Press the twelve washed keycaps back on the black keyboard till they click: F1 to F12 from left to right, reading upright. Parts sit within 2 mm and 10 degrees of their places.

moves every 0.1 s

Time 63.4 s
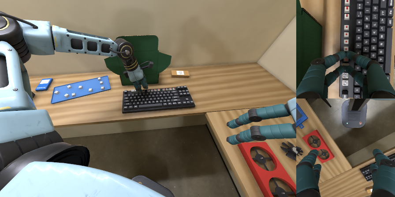C551 R559557268500600500408500540112t519434631i519566631m481566631r481434631e619530229 L492608357531595504513500401000t519508630i519493629m481491629r481507630e416529314

L501508499t500494498i500510496m500509496r500490495
L501509500t500497499i500504498m500505498r500494498
Lt500500501i500499500m500501500r500499500
hold
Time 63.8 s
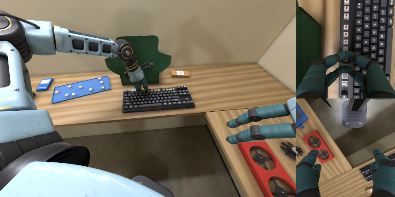C550 R559557269500600500408500540112t519434631i519566631m481566631r481434631e619530230 L493608358531595505513501401000t519507630i519494629m481492629r481506629e417529315

hold
L501498501t500509501i500490502m500491503r500511503
L500489500500499500500t500511501i500488502m500486503r500516503
L494485495499495502500m500484503r500518503
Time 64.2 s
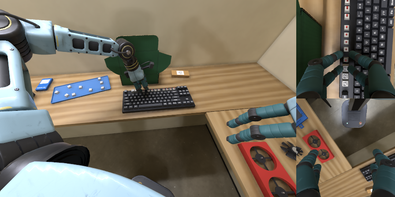C551 R559557269500600500408500540112t519434631i519566631m481566631r481434631e619530229 L493607358530595504514500401015t519516631i519485631m481484631r481516631e417529314

L486484487499489505500t500505500m500491501r500511501e488492489
L472489477498480509500m500499500r500502500
L462494470497472512500r500498500
L451499469495465513500
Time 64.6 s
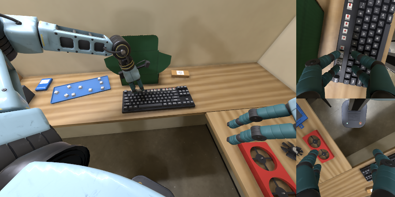C551 R559557268500600500408500540112t519434631i519566631m481566631r481434631e619530229 L485604351521598508534500406022t519519631i519481631m481480632r481521632e412526310

L443501470493460514500r500498500
L438502475492458513500
L434501479492456511500
L431501484492456509500
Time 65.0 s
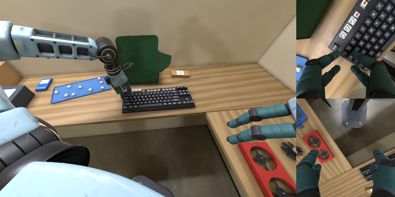C551 R559557268500600500408500540112t519434631i519566631m481566631r481434631e619530229 L468605345508600506566500425022t519519631i519481631m481480631r481520632e403526301

L429501488493455507500
L429501493494456505500e464527465
L430501498496456503500e475506463
L428501504498456502500
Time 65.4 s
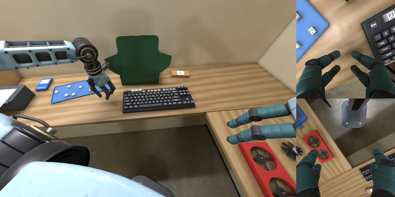C551 R559557268500600500408500540112t519434631i519566631m481566631r481434631e619530229 L448605342502600502593499462022t519519631i519481631m481480631r481520632e392534290

L425500509500456502500
L423499514502455502500
L422498519505455502500
L421497525508455502500
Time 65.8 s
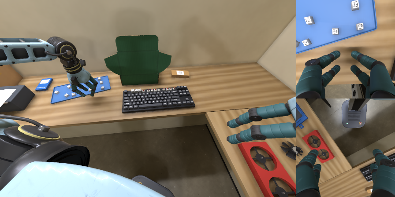C550 R559557268500600500408500540112t519434631i519566631m481566631r481434631e619530230 L422605347500600504599500513022t519519631i519481631m481480631r481520632e390527280

L420497531510455504500
L420496537512455506500
L422497541513456508500
L428501542513460510500
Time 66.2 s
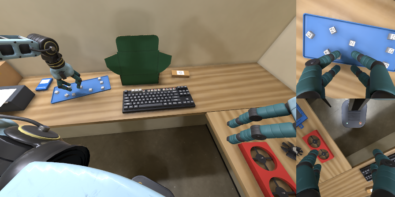C550 R559557268500600500408500540112t519434631i519566631m481566631r481434631e619530230 L402605356493599511586500551022t519519631i519481631m481480631r481520632e391525279

L437508540513464510500
L450515534511471510500
L463519526508479508500
L477516516506487506500
